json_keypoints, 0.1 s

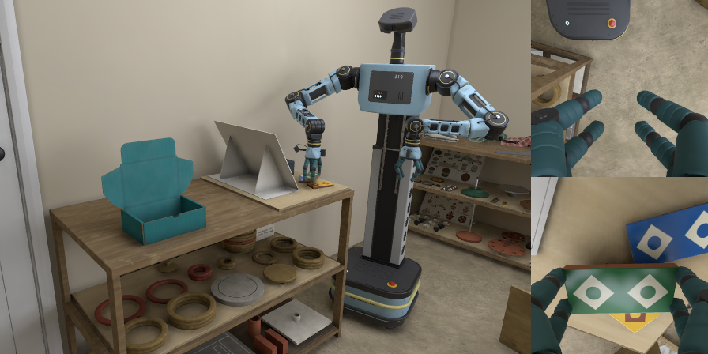R 436 -220 59, 1 0 -100, -98 -20 -1, 104, tips 18 -59 131, 19 61 131, -19 62 131, -19 -59 131. L 303 165 90, 1 0 -100, 1 100 0, 34, tips 18 25 131, 19 -25 131, -19 -24 131, -19 24 131. Base. Camera 2036 520 565, -82 -50 -28, -53 85 2
{"right": {"points": [434.1, -220.3, 179.3, 496.3, -207.9, 60.0, 375.0, -233.0, 58.5], "thumb": [18.4, -58.7, 130.6], "index": [18.6, 61.4, 130.8], "middle": [-18.6, 61.7, 130.9], "ring": [-18.6, -58.7, 131.4]}, "left": {"points": [302.6, 165.1, 209.9, 303.4, 191.5, 89.8, 303.2, 137.9, 90.0], "thumb": [18.3, 24.7, 130.7], "index": [18.6, -25.1, 131.4], "middle": [-18.6, -24.3, 131.0], "ring": [-18.6, 24.4, 131.2]}, "base": [0.0, 0.0, 0.000]}

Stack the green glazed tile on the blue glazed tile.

{"right": {"points": [398.0, -264.2, 175.7, 448.8, -245.5, 55.7, 347.1, -282.9, 55.7], "thumb": [18.4, -33.7, 132.6], "index": [18.6, 22.4, 132.8], "middle": [-18.6, 22.7, 132.9], "ring": [-18.6, -23.7, 133.4]}, "left": {"points": [302.5, 165.1, 209.9, 303.3, 191.6, 89.8, 303.1, 137.8, 90.0], "thumb": [18.3, 25.4, 130.7], "index": [18.6, -24.9, 131.4], "middle": [-18.6, -23.5, 130.9], "ring": [-18.6, 24.3, 131.2]}, "base": [0.0, -0.1, 0.000]}
